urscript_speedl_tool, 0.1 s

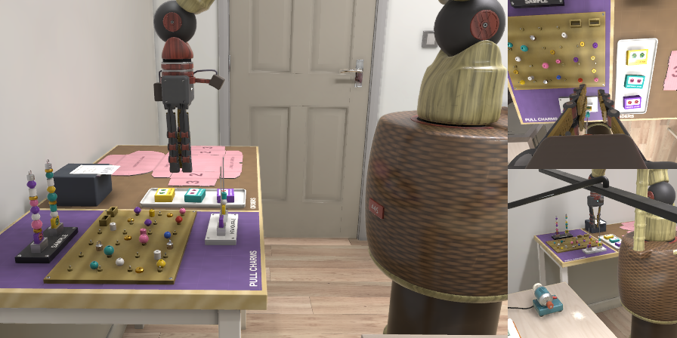R -149 240 905, 1 100 0, 0 0 100, 23. Base. Camera 368, 0 27 96, 100 -1 0

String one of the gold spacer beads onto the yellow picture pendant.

speedl(in_tool([0.071, 0.014, 0.182, 0.00, 0.00, 0.00]), a=5)
rq_move(210)
set_base([0.000, 0.000, 0.00])
